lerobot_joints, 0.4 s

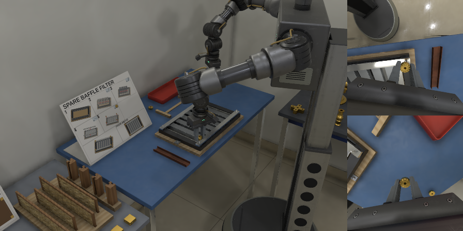R joints 85 51 -123 103 -55 -11 -72, 445 -388 951, 1 0 -100, 52 -85 0, 24. L joints 74 24 -110 107 -69 -22 127, 411 169 933, 0 0 -100, 70 71 0, 23. Torso joints 926. Base. Camera 179 1545 1949, 21 -81 -54, -97 -24 -1
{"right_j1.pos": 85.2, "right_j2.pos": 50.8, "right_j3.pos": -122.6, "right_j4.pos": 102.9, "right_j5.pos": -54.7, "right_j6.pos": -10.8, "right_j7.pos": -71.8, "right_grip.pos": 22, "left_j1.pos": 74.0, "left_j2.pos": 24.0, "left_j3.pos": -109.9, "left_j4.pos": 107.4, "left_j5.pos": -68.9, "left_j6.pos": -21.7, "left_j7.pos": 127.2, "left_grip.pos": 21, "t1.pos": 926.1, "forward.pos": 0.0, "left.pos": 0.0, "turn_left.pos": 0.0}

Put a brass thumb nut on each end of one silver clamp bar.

{"right_j1.pos": 83.4, "right_j2.pos": 44.1, "right_j3.pos": -123.6, "right_j4.pos": 117.1, "right_j5.pos": -56.6, "right_j6.pos": -20.6, "right_j7.pos": -98.2, "right_grip.pos": 0, "left_j1.pos": 73.8, "left_j2.pos": 24.1, "left_j3.pos": -109.9, "left_j4.pos": 107.2, "left_j5.pos": -68.7, "left_j6.pos": -21.9, "left_j7.pos": 127.0, "left_grip.pos": 0, "t1.pos": 927.2, "forward.pos": 0.0, "left.pos": 0.0, "turn_left.pos": 0.0}
